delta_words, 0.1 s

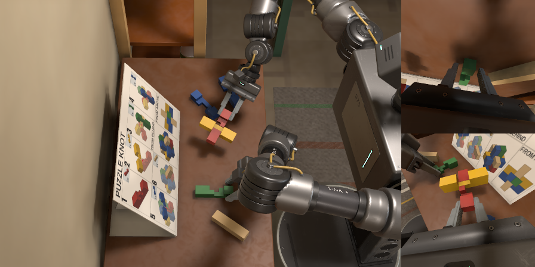R 94 1524 938, -44 66 -61, -88 -19 44, 27. L 103 1592 717, -50 87 0, -1 0 -100, 46. Base. Camera 2440, 1 87 50, 100 -1 0

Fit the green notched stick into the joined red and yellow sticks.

R right 0 tipaway 0 close 27 L left 3 down 12 tipaway 0 B500500500
